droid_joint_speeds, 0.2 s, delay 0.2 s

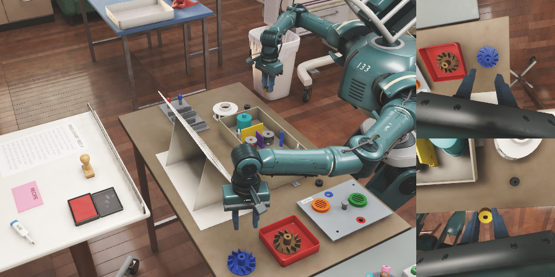R joints 94 66 -89 128 -86 93 -150, 354 -253 133, 1 0 -100, 52 -86 0, 23. L joints 91 49 -76 45 -100 102 -94, 559 492 170, -1 -1 -100, 100 0 -1, 38. Torso joints 388. Base. Camera 685 1262 1008, -4 -81 -59, -100 8 -4

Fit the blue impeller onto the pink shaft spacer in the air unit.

[0.00, 0.00, 0.00, 0.01, 0.00, 0.00, 0.01, 1.00, 0.00, 0.02, 0.00, 0.03, 0.00, 0.00, 0.01, 0.66, 0.000, -0.001, 0.006, -0.03]
